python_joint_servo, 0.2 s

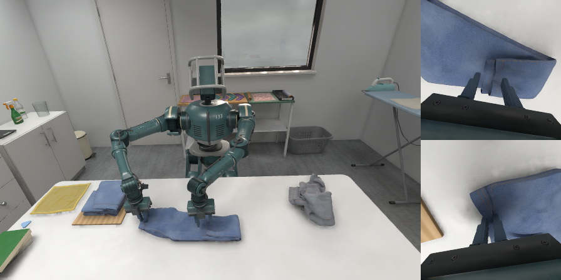R joints 90 51 -109 81 -81 68 -152, 515 -314 18, 0 11 -99, 1 99 11, 12. L joints 85 -11 -97 33 89 -87 44, 576 -21 57, -1 9 -100, 0 100 9, 46. Torso joints 293. Base. Camera 1217 40 803, -89 -3 -46, -1 100 -4
right.servo_j([1.566, 0.897, -1.900, 1.422, -1.421, 1.190, -2.651])
right.gripper.move(0.012)
left.servo_j([1.487, -0.191, -1.693, 0.568, 1.555, -1.517, 0.770])
left.gripper.move(0.046)
torso.move(0.293)
base.move(0.000, 0.000, 0.000)

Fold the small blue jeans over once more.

right.servo_j([1.560, 0.894, -1.903, 1.419, -1.420, 1.187, -2.652])
right.gripper.move(0.009)
left.servo_j([1.483, -0.192, -1.674, 0.566, 1.562, -1.498, 0.769])
left.gripper.move(0.055)
